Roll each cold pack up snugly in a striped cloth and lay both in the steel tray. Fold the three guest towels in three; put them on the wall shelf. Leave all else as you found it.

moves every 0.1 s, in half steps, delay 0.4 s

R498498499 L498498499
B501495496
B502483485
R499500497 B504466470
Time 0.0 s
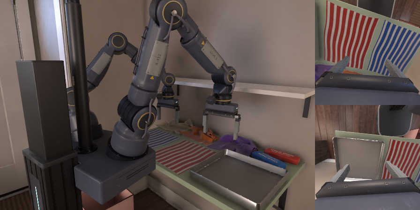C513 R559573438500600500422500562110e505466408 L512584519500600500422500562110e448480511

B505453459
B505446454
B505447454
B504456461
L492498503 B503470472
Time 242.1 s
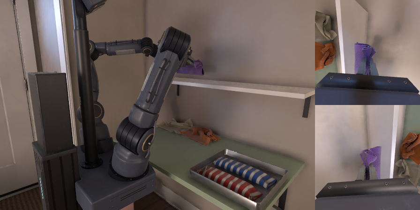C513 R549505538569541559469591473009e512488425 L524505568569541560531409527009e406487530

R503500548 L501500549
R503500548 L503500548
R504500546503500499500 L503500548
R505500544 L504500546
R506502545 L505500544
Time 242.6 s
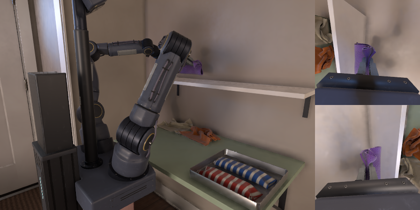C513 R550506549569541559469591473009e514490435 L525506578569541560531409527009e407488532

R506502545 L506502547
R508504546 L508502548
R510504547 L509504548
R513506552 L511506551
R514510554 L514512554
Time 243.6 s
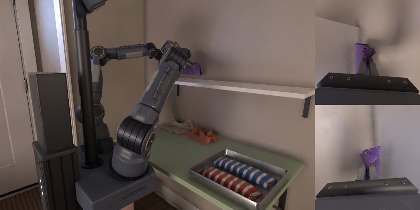C513 R555509576569541559469591473009e514501462 L530509605569541560531409527009e415494544

R497528497496500505500 L496528499496500505500
R493530489495500507500 L491530490493500506500
R492530488493500508500 L489528489493500508500
R492526488492500510500 L490524488493500508500
R490520488492500510500 L490520488492500510500
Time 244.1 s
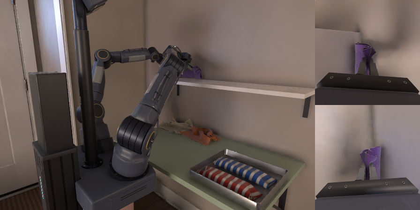C513 R557516584569542559468591472009e513507472 L532516613569542559532409528009e419498549

R488516487492500510500e507508503 L490516488494500511500
R488514487492500510500 L488514487492500510500
R490514488492500510500 L490514488492500510500
R490512488492500510500 L489512489492500510500
R490512488489500511500 L491512490492500510500
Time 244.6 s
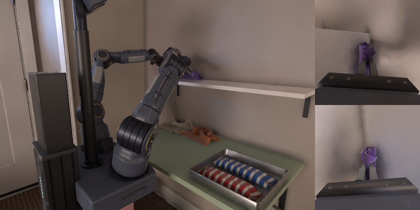C513 R555523581565551556461586467009e514507471 L529523611565551556539414534009e418498549

R492512488489500511500 L491512490492500510500
R491512490491500512500 L491512490492500510500
R491510490492502510500 L492510488492500510500
R493508491493502508500 L493508491492500510500e512512513
R495506492493500508500 L494506493492500510500e512512513
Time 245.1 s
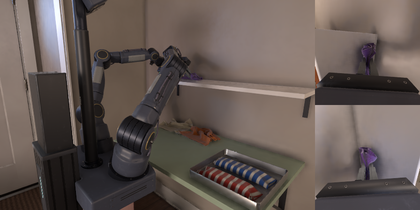C513 R552526579560561552454579460009e515508472 L527526609561560552545420539009e418499549

R497506492 L495506496
R498502495496500505500 L498502495497498503500
hold
L499498497499500502500
hold
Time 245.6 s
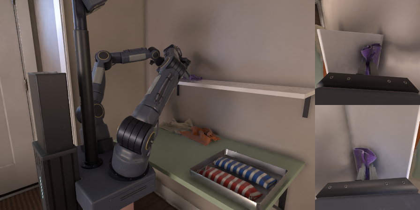C513 R550529578555568548448573455009e514510474 L525529607556568548551426544009e419500551

hold
hold
hold
R500500494 L500498496
hold
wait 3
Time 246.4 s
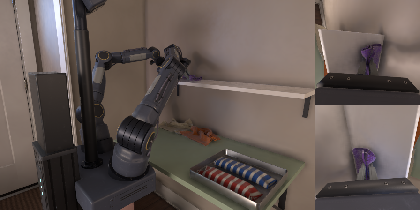C513 R550529578555569547447572455009e514511475 L525529607555568548552427545009e420500551

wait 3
R501498496500500500510 L501496498499500502510
R503494499500500500514 L503494499499500502514
R504492500 L504492500
R504494500499500502521 L504492501499500502511
R504492500 L504492501
R502492501500500500500 L504494500
L503494499
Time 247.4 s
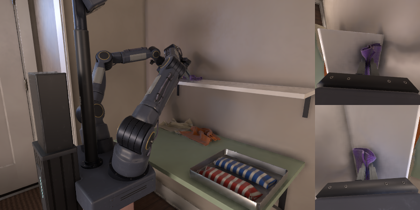C513 R551529578555569547448572455009e514510475 L525529607555569547552427545020e420500551

hold
R497498492 L494498493
R492498488 L490498488
R487498484 L487496484
R481498482 L483496483
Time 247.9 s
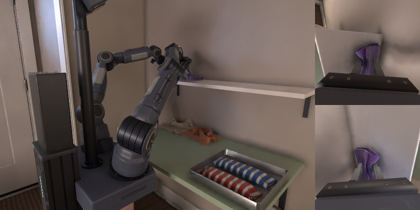C513 R552528579554570547447572455030e513512477 L526527608555569547553428545031e422501552

R480498480 L480498480
R478498479 L478498479
R479498477 L478498479
R478498479 L478496479
R479494477 L479492477
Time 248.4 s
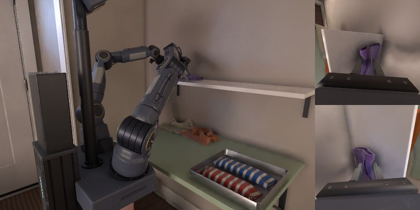C513 R549527576555569547447572455030e514509473 L524527606554569547553428545031e419499550

R477488476 L477488476
R477486476 L477486476
R478486479 L480486480
R486492486 L488492487
hold
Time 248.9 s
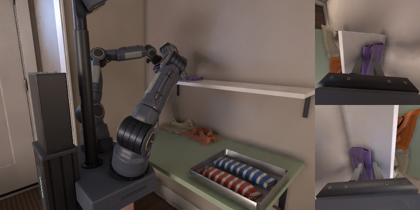C513 R543527571555569547447572455030e515504467 L518527601555569547552428545031e413496546

L499498497
hold
hold
hold
R496498488 L493498489
